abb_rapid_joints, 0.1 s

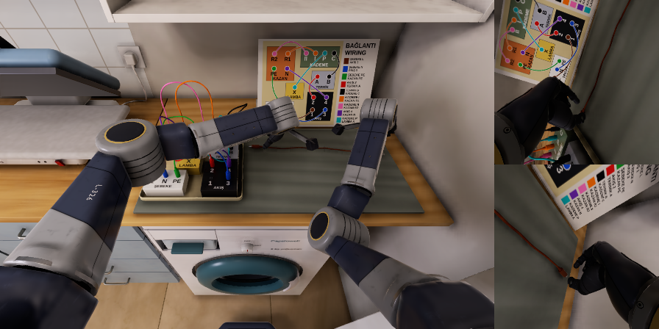R joints -4 53 30 65 -44 -68 -22, 640 -430 956, -13 -51 -85, 97 -24 0, 12, tips 15 28 124, 15 66 126, 6 44 74, -10 40 66, -22 39 60. L joints -7 84 -91 53 46 -66 35, 649 -69 958, 18 34 -92, -89 46 0, 12, tips 15 -28 125, 15 -66 126, 6 -44 74, -10 -40 66, -21 -40 59. Torso joints 590. Base. Head 0 48. Camera 114 -1 1449, 67 0 -75, 0 -100 0
T_ROB_R: MoveAbsJ [-4.0,52.6,30.1,65.2,-43.8,-67.7,-22.1], vmax, fine, tool0;
T_ROB_R: g_MoveTo 11.5;
T_ROB_R: Set_thumb [15.4,28.3,124.3];
T_ROB_R: Set_index [15.2,66.0,125.6];
T_ROB_R: Set_middle [5.8,43.7,73.9];
T_ROB_R: Set_ring [-9.9,40.0,66.0];
T_ROB_R: Set_little [-21.6,39.1,59.6];
T_ROB_L: MoveAbsJ [-6.7,83.9,-91.0,52.5,46.3,-65.7,34.7], vmax, fine, tool0;
T_ROB_L: g_MoveTo 11.7;
T_ROB_L: Set_thumb [15.0,-28.1,124.7];
T_ROB_L: Set_index [15.1,-66.0,125.7];
T_ROB_L: Set_middle [6.4,-43.7,73.8];
T_ROB_L: Set_ring [-10.1,-40.2,66.1];
T_ROB_L: Set_little [-21.3,-39.5,59.3];
Set_torso [589.9];
Set_base [0.0,0.0,0.0];
Set_head [0.0,48.1];

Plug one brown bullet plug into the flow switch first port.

T_ROB_R: MoveAbsJ [-4.1,52.7,30.0,65.3,-43.9,-67.9,-22.0], vmax, fine, tool0;
T_ROB_R: g_MoveTo 11.0;
T_ROB_R: Set_thumb [15.3,28.5,124.3];
T_ROB_R: Set_index [14.8,66.4,125.3];
T_ROB_R: Set_middle [5.7,43.9,74.1];
T_ROB_R: Set_ring [-9.9,39.9,65.9];
T_ROB_R: Set_little [-21.1,39.2,59.1];
T_ROB_L: MoveAbsJ [-6.3,83.8,-91.0,52.9,46.2,-65.6,34.7], vmax, fine, tool0;
T_ROB_L: g_MoveTo 12.0;
T_ROB_L: Set_index [14.7,-66.4,125.2];
T_ROB_L: Set_middle [6.3,-43.8,74.0];
T_ROB_L: Set_ring [-10.2,-40.1,66.1];
T_ROB_L: Set_little [-21.7,-39.5,58.7];
